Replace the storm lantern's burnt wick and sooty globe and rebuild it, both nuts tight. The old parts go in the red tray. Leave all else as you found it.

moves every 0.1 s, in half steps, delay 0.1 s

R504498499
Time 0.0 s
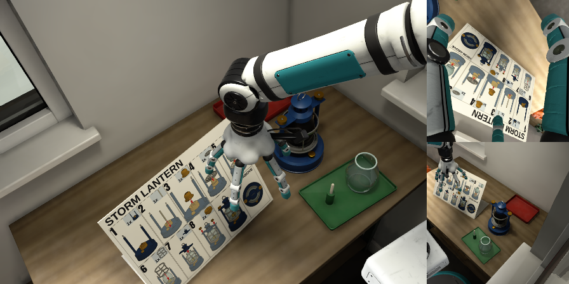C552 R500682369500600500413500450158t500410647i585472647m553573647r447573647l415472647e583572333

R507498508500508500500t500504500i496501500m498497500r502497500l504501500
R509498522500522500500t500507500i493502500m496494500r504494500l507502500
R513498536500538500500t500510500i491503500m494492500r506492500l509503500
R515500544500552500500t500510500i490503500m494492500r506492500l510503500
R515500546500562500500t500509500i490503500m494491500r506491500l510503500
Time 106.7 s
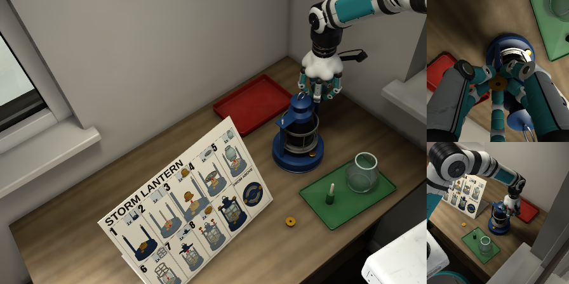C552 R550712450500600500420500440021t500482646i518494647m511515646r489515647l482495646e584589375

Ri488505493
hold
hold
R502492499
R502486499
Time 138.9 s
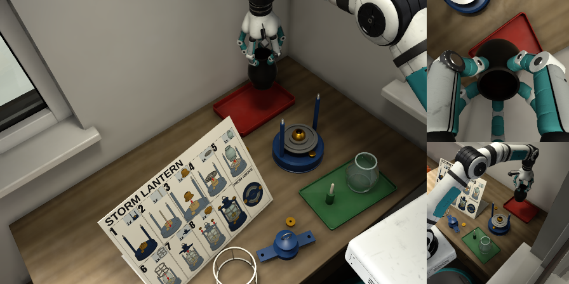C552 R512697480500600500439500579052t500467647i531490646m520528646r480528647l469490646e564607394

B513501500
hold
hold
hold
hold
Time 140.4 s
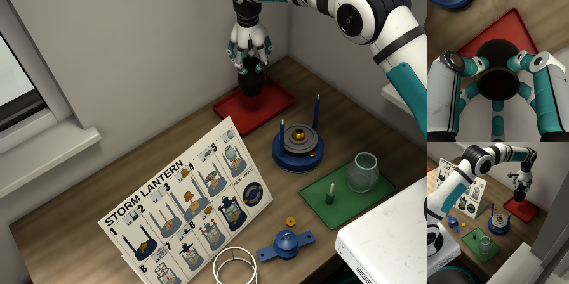C552 R503709481500600500439500579052t500467647i531490646m520528646r480528646l469490646e557611400

R472562481
R482542489
R492518494
hold
R504496499
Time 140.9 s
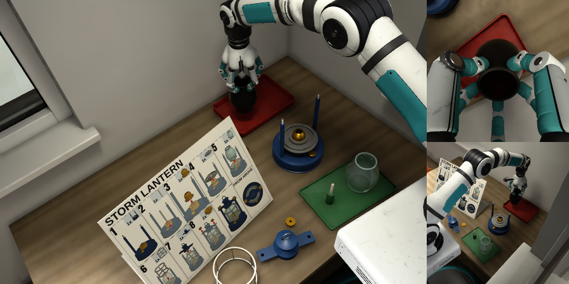C552 R497722478500600500439500579052t500467647i531490646m520528646r480528646l469490646e552618401

hold
R504500499
R504520501
R507542504
R506558505
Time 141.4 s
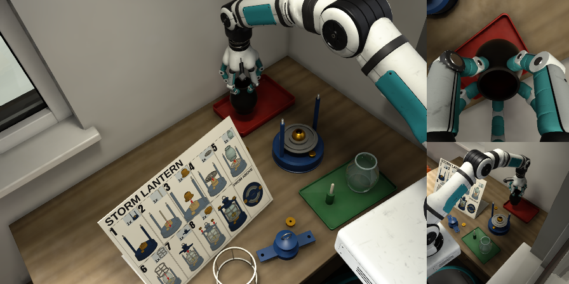C552 R497725478500600500439500579052t500467647i531490646m520528646r480528646l469490646e552619402

R502560501
R503548497
R503528497
R504510499
hold
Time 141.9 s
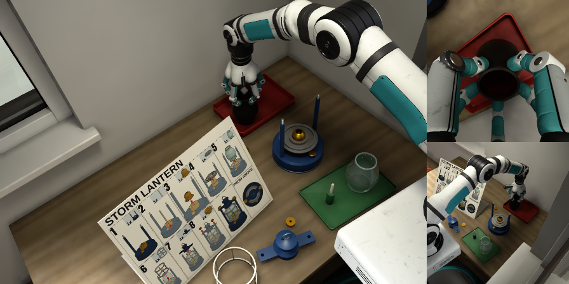C552 R498738478500600500439500579052t500467647i531490646m520528646r480528646l469490646e550626405

R502498499
hold
Rt500511496i487505495m490489495r510489494l513503495
Rt500504499i495502499m497496499r504496499l504501499
R504498499t500499500i500499500m501500500r500500501l499500500
Ri500499500r500501500
Rt500499500i501500500m500500499
Ri501500499m500501499r500501499l499500499
Rt500497500i502499500m501502500r498502500l497499500
Rt500492499i506498499m504506500r496505499l493497500
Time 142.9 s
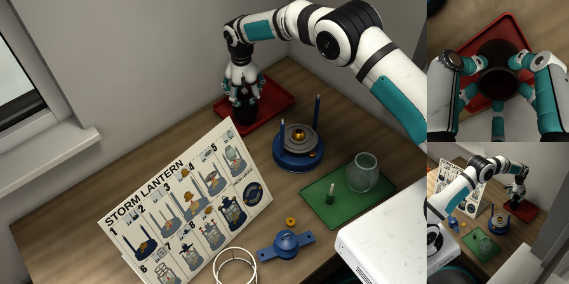C552 R498738478500600500439500579056t500465647i534489647m522530646r479530647l467490646e550627405

Rt500493499i506498500r496505500
Ri504499500m502503500r498503500l496498500
R502494499t500499500
R502476499t500501500m499499500
R503454497i499500500r501499500l501501500
